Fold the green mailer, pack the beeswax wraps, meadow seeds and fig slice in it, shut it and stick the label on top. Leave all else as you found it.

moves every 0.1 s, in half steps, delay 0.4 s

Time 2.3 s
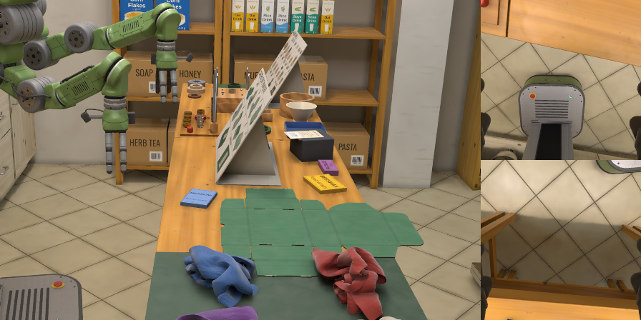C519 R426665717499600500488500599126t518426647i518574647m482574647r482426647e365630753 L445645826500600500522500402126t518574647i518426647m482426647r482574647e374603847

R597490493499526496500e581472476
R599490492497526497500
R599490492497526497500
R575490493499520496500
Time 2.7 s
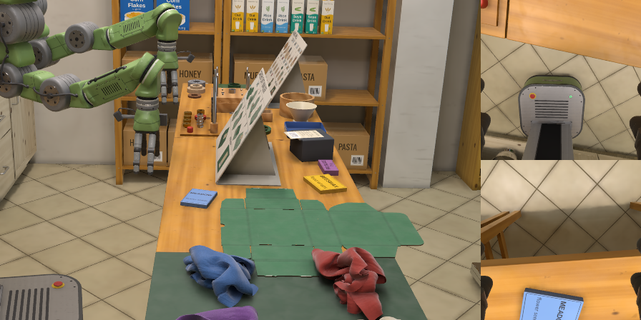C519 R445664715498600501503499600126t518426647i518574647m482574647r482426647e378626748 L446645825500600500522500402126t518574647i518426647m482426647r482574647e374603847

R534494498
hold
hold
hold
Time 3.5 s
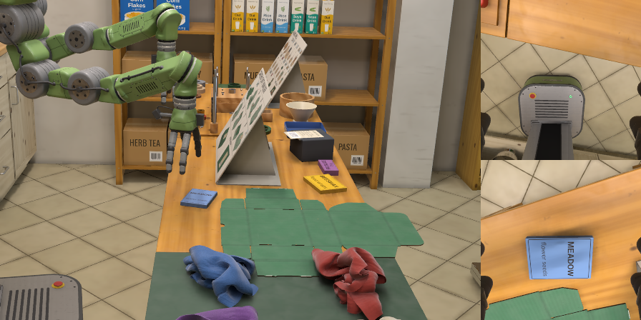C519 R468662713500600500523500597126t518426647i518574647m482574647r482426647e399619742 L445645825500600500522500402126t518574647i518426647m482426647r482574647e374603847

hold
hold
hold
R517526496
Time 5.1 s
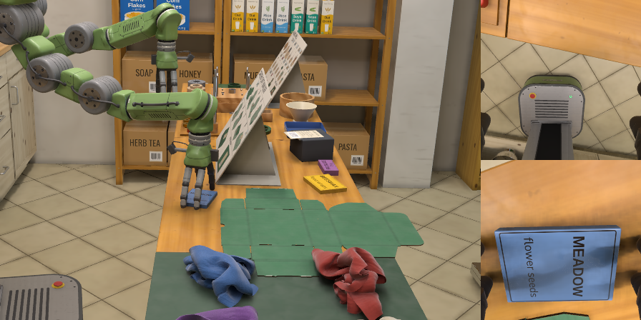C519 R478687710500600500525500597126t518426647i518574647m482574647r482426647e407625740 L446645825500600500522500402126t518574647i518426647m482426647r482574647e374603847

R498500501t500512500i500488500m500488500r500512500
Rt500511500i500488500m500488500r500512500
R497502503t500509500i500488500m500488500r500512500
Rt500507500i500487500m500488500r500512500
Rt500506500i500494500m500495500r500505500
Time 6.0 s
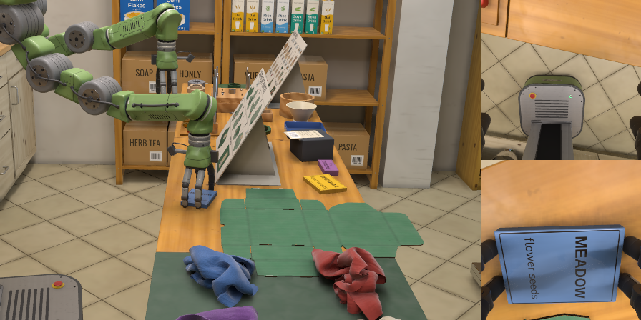C519 R479687710500600500525500597102t518440646i518559646m482559646r482441646e407625740 L446645825500600500522500402126t518574647i518426647m482426647r482574647e374603847

Rt500534498i500448490r500556490
hold
hold
hold
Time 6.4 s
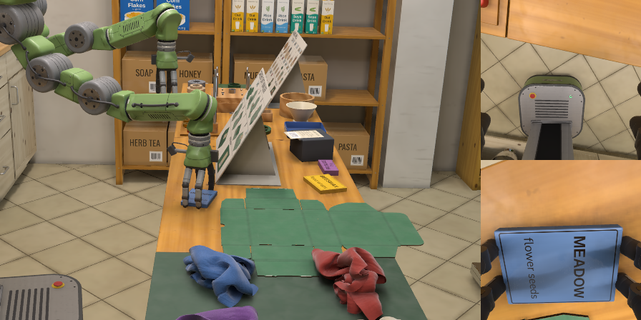C519 R479687710500600500525500597095t518443648i518554647m482555647r482443647e407625740 L446645826500600500522500402126t518574647i518426647m482426647r482574647e374603847

R494484512
R491466528500496500500
R489466556500492500500
R483482581500488500500
R482494595500486500500
R483496596500486500500
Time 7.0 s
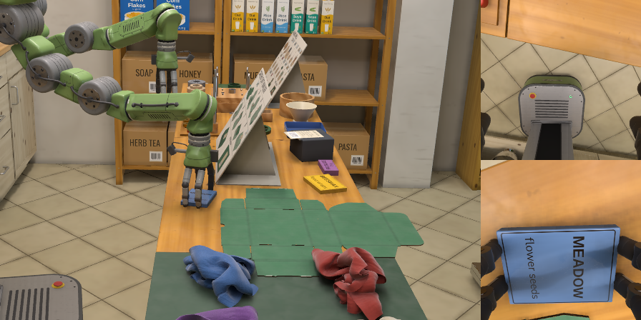C519 R478686711500600500525500597093t518444648i518553647m482553647r482444647e407626740 L446645825500600500522500402126t518574647i518426647m482426647r482574647e374603847

R483498594500486503500
R485498592501486502500t500530499i500453491m500452491r500553490
R483498594501486502500
R483498594501486502500t500529499i500454492m500453492r500551491
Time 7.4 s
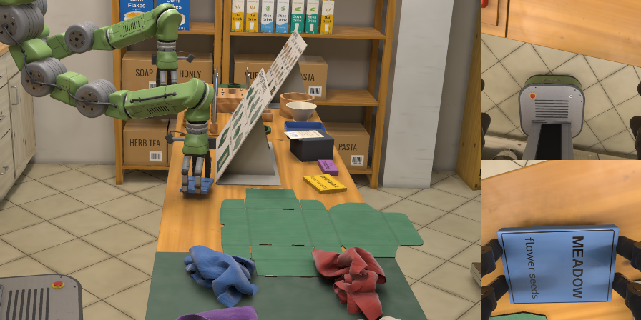C519 R476682728501600500516500599091t518444648i518552647m482552647r482445647e401631750 L446645826500600500522500402126t518574647i518426647m482426647r482574647e374603847

R483498594500486500500
R484500591500486500500t500528500i500455493m500455493r500550492
R485508574501488502500
R489516550501492502500e495504517
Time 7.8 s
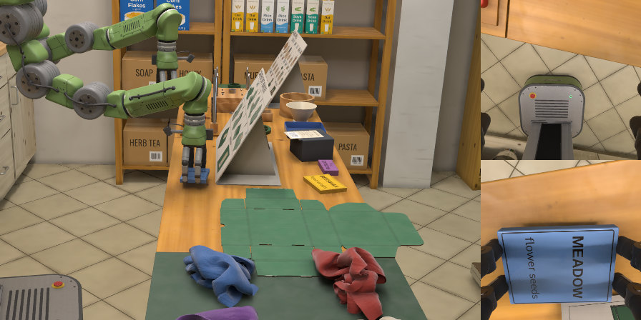C519 R473682744500600500507500600091t518444648i518552647m482552647r482445647e398634757 L446645825500600500522500402126t518574647i518426647m482426647r482574647e374603847

R495522525e498506507
R498524510e497508503
R497518503e500506500
hold
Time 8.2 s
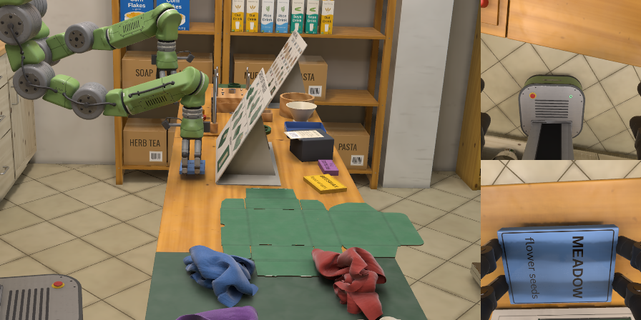C519 R471683762500600499498501600091t518444648i518552647m482552647r482445647e395636764 L446645826500600500522500402126t518574647i518426647m482426647r482574647e374603847

R496506501500500500500
hold
hold
Rt500521501i500466497m500465497r500539497
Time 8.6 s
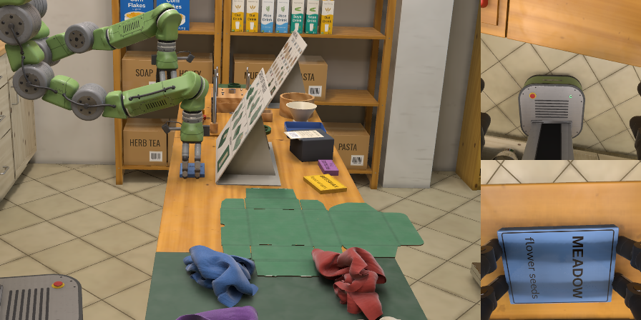C519 R470686766500600500496500600091t518444648i518552647m482552647r482445647e394637765 L446645825500600500522500402126t518574647i518426647m482426647r482574647e374603846

Rt500507501i500488501m500488501r500513501
Rt500499500i500501500m500501500r500499500
Rt500499500i500501500m500501500r500499500
Rt500499500i500501500m500501500r500499500
Rt500499500i500501500m500501500r500499500
Rt500496499i500506500m500506500r500496500
Rt500490499i500513500m500513500r500489500
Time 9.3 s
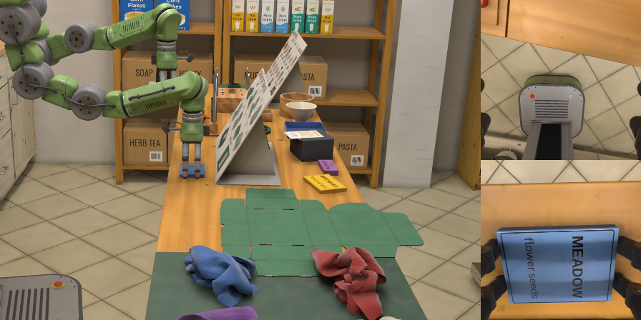C519 R470686766500600500496500600096t518442648i518554647m482555647r482442647e394637765 L446645825500600500522500402126t518574647i518426647m482426647r482574647e374603846

Rt500484498i500521499m500521499r500482499
Rt500487498i500522497m500520497r500484498
Rt500491498i500515497m500508499r500490498
Rt500498499i500504499
Rt500501500i500494502m500496501r500499500
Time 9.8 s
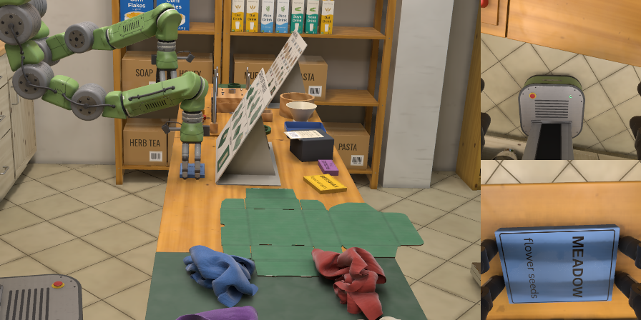C519 R470687766500600500496500600108t518436647i518560647m482561647r482436647e394637765 L446645825500600500522500402126t518574647i518426647m482426647r482574647e374603846

Ri500492503m500495502r500504502
Rt500503501i500494501r500506502
Rt500503502i500496501m500496502r500506502
R497500500i500496501m500496501r500505501
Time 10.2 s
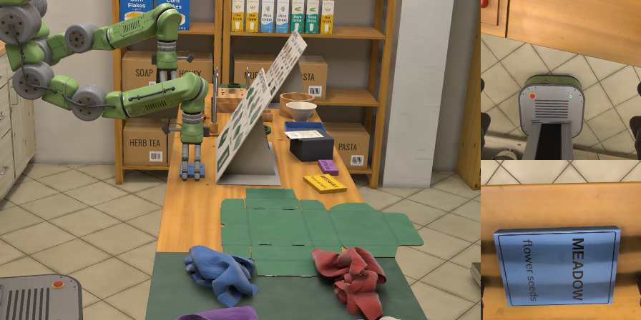C519 R470687766500600500496500600126t518422645i518581644m482579645r482419644e394637766 L446645825500600500522500402126t518574647i518426647m482426647r482574647e374603847

Rm500496501r500505501
R497494500t500502501
R496464501
R493430501i500500501m500499500r500501500
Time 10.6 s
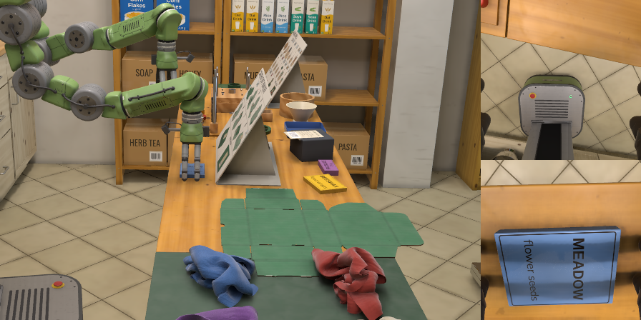C519 R470687766500600500496500600126t518425646i518575646m482575646r482424646e394637765 L446645825500600500522500402126t518574647i518426647m482426647r482574647e374603846

R477414501i500501500m500501500r500499500
R459416500m500502500
R448422499t500499500
R448428499m500501500
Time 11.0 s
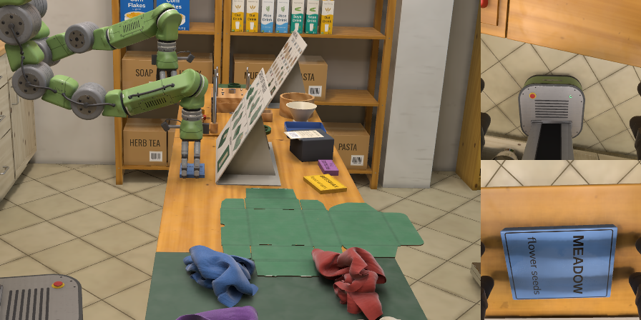C519 R470683765500600500496500600126t518426647i518573647m482572647r482428647e394636765 L446645825500600500522500402126t518574647i518426647m482426647r482574647e374603846

R464456501
R486482501
hold
hold
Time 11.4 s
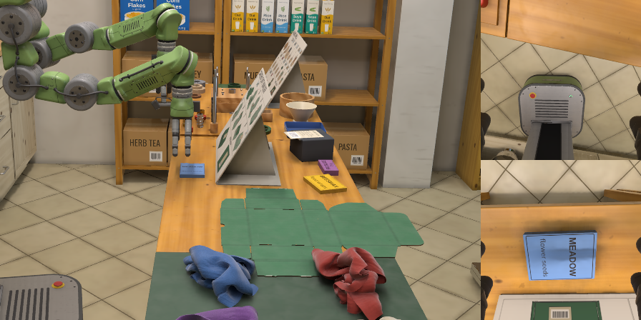C519 R462666765501600500496500600126t518426647i518573647m482574647r482426647e389630765 L446645825500600500522500402126t518574647i518426647m482426647r482574647e374603847

hold
hold
R494496502
R494494502
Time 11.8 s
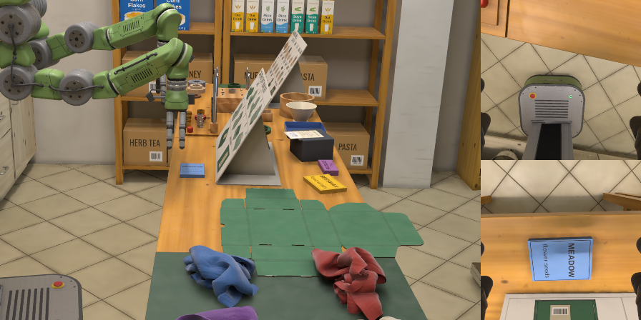C519 R459662765500600500496500600126t518426647i518574647m482574647r482426647e386626765 L446645825500600500522500402126t518574647i518426647m482426647r482574647e374603846

hold
R497498503
hold
hold
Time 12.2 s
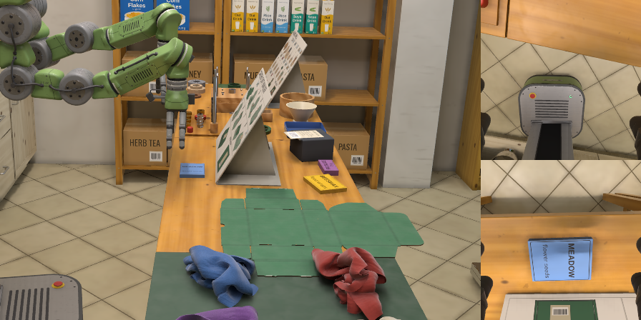C519 R459662765500600500496500600126t518426647i518574647m482574647r482426647e386626765 L446645825500600500522500402126t518574647i518426647m482426647r482574647e374603846

R496494501 L497494503
R497484500e496464501 L496484501e503488500
R498468501e496450501 L497470503e503472500
R498452501e500446500 L497456503e503456500
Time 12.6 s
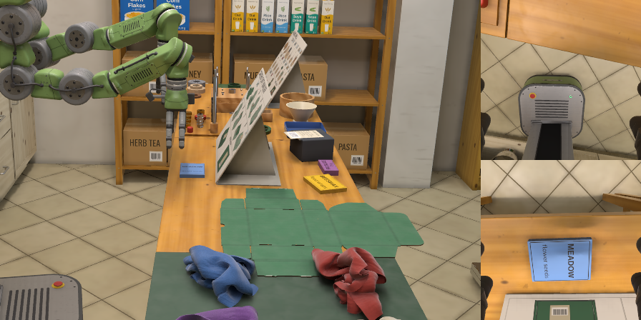C519 R459662765500600500496500600126t518426647i518574647m482574647r482426647e386625765 L446645825500600500522500402126t518574647i518426647m482426647r482574647e374603846

R496446501e503450500 L497446503e503448500
R497436503e503442500 L497436500e504440499
R497442503e503446500 L497442500e503444500
R498446501e503448500 L497446503e503450500
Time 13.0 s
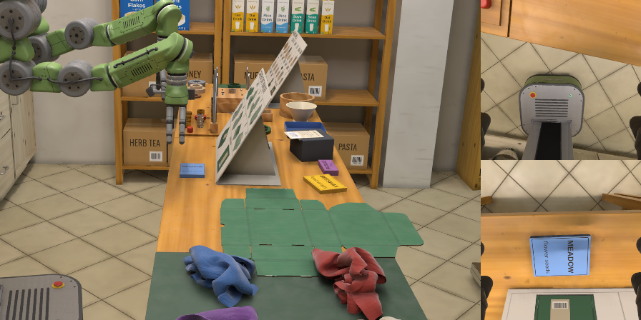C519 R459656765500600500496500600126t518426647i518574647m482574647r482426647e385617765 L446640825500600500522500402126t518574647i518426647m482426647r482574647e374598847

R497452500e503454500 L497452503e503454500
R498452501e503456500 L497454503e503456500
R497458503e503458500 L496458501e503458500
R497462503e503462500 L497462503e503462500
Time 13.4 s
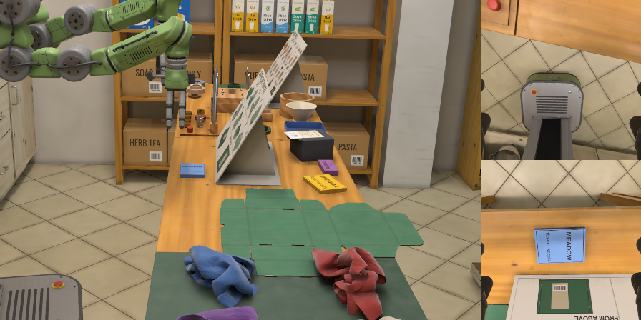C519 R459646765500600500496500600126t518426647i518574647m482574647r482426647e385608765 L446629825500600500522500402126t518574647i518426647m482426647r482574647e374589846

R496472501e500470500 L498474501e500470500
hold
hold
hold
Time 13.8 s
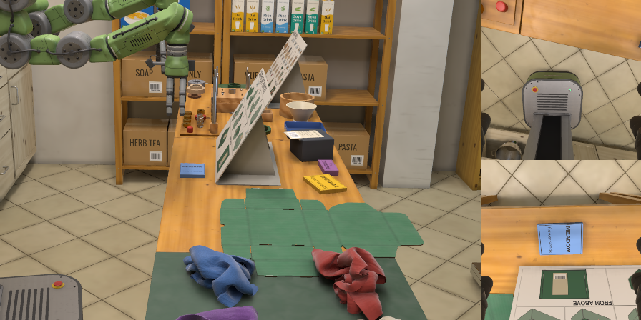C519 R459636765500600500496500600126t518426647i518574647m482574647r482426647e385599765 L446620825500600500522500402126t518574647i518426647m482426647r482574647e374579846

L497496503
hold
hold
L496498501 B500497500
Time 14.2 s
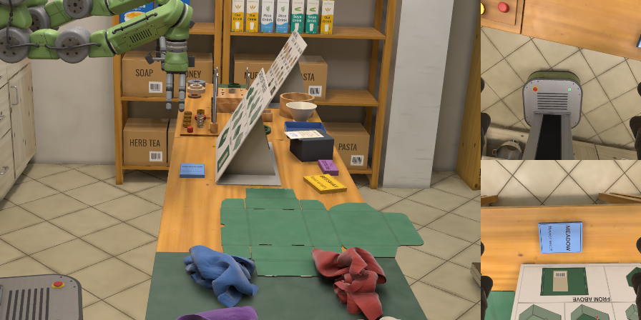C519 R459634765500600500496500600126t518426647i518574647m482574647r482426647e385595765 L446618825500600500522500402126t518574647i518426647m482426647r482574647e374575846

B500493501
B500489502
B500484503
B500479504
B500475505
